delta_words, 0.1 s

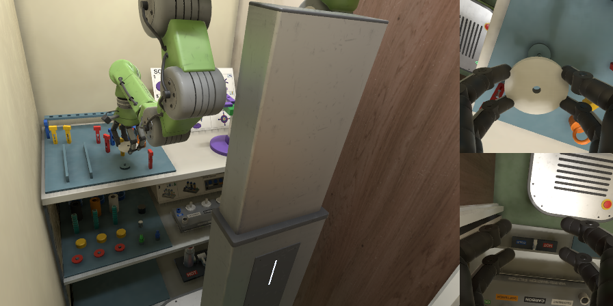R 176 804 937, 10 98 -18, -80 -3 -60, 50, tips 18 -33 147, 18 33 147, -18 33 147, -18 -33 147. L -290 532 913, 0 100 0, -80 0 60, 48, tips 19 31 146, 18 -33 146, -18 -31 146, -18 33 146. Base. Camera 1469, 6 49 87, 99 -13 0

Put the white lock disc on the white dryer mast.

R right 0 tipaway 0 open 1i500500500m500500500r500499500 L right 38 up 44 away 23 tipnear 1 cw 13 tipright 1 close 15t499482495i500530490m500526492r500471492 B500500500
